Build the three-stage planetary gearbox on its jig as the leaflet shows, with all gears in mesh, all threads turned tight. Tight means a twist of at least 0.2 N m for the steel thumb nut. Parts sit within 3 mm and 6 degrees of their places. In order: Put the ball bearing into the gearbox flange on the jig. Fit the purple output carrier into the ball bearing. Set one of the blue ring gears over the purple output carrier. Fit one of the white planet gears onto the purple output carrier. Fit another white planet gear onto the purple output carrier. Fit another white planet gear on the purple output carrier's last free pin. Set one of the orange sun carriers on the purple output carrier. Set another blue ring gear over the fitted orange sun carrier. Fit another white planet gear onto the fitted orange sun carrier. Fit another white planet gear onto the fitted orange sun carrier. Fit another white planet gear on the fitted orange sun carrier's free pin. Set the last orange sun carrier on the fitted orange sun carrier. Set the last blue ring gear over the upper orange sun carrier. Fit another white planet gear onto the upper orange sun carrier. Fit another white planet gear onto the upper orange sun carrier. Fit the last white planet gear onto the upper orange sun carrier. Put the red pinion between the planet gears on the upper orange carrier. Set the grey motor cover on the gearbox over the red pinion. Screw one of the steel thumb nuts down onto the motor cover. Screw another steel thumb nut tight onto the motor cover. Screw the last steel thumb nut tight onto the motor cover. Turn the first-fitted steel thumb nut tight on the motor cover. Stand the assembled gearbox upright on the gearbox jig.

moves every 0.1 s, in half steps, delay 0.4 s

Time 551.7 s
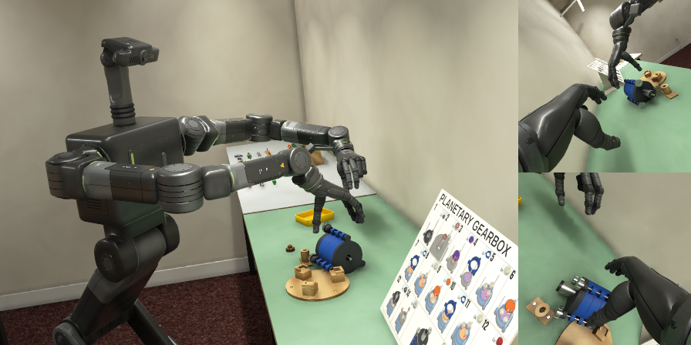C515 R538626589503600501593497537096t515488623i521606624m504606625r488607621l472604602e449576533 L556621640501586449491551586081t515501624i524406626m506406625r490460566l478461560e491580724

hold
hold
hold
hold
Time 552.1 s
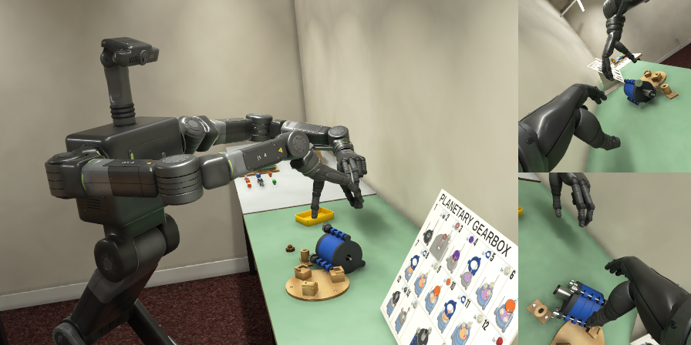C515 R538617589503600501593497537096t515488623i521606624m504606625r488607621l472604602e450571533 L556621640501586449491551586081t515501624i524406626m506406625r490460566l478461560e491580724

R496498496 L497496497
R496498490500502500500 L498496490500502500500 B500501503
R494498483 L498496482 B499502506
R492498479500504500500 L498498476500504500500 B499502508
R491496472500504500500 L498498470500504500500e517508483 B499503510
R488496463500506500500 L499498460500506500500e522508477 B499504512
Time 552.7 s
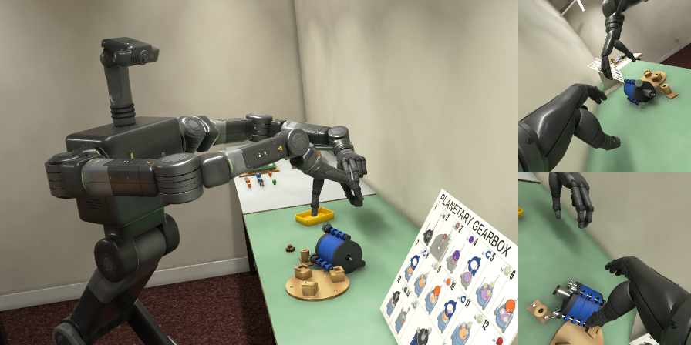C515 R538616589503600501593497537096t515488623i521606624m504606625r488607621l472604602e450571533 L556621640501586449491551586081t515501624i524406626m506406625r490460566l478461560e491580724

R488498458500506500500 L500496453500506500500e522516474 B498504514
R486498454500508500500 L500498448500508500500e528518468 B498505516
R483496448500508500500e480492466 L499496443501508499500e530518465 B498505519
R483496445499508499500e481492465 L500496439501508499500 B498506520
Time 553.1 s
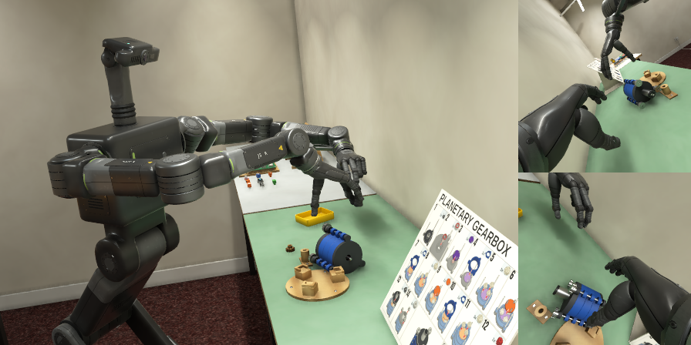C515 R538616589503600501593497537096t515488623i521606624m504606625r488607621l472604602e450571532 L556621640501586449491551586081t515501624i524406626m506406625r490460566l478461560e491582725

R483498442500510500500e475494462 L500496436500508500500 B498506521
R482500438500510500500 L500498434499510499500 B498507522
R482498435500510500500 L501496429499510499500 B498507523
R482498435500510500500 L500498428500510500500 B497507523
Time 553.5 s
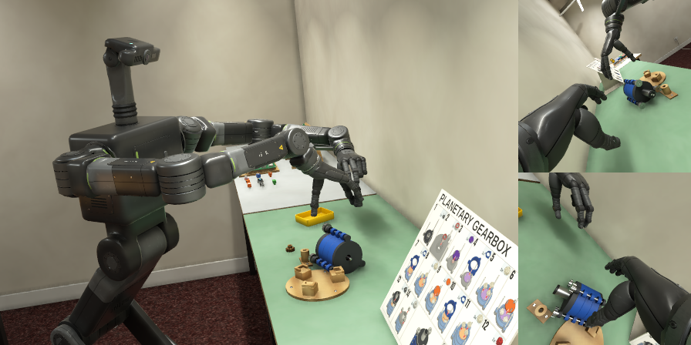C515 R538616589503600501593497536096t515488623i521606624m504606625r488607621l472604602e451571530 L556621640501586449491550586081t515501624i524406626m506406625r490460566l478461560e492585726

R482498435500510500500 L500496428500510500500 B497506523
R479498435500510500500 L499496429500510500500 B498506522
R480498437500510500500 L499496429501510499500 B498507522
R485498438500510500500e475494465 L500498431500510500500 B498507522
